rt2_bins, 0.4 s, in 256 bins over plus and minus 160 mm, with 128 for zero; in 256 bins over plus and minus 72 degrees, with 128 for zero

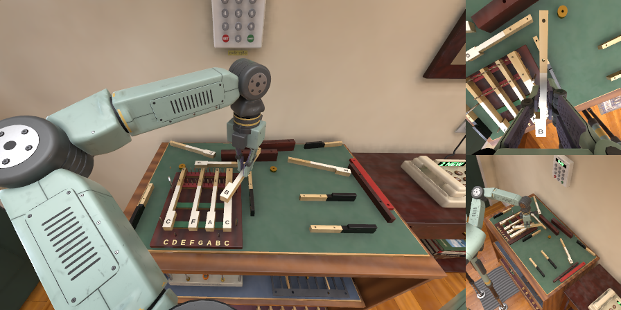R 571 -218 159, 0 -1 -100, -78 -62 0, 12. Base. Camera 234 -34 519, 71 -31 -64, -40 -92 0

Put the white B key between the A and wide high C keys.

0 134 175 101 128 128 170 255 128 128 128
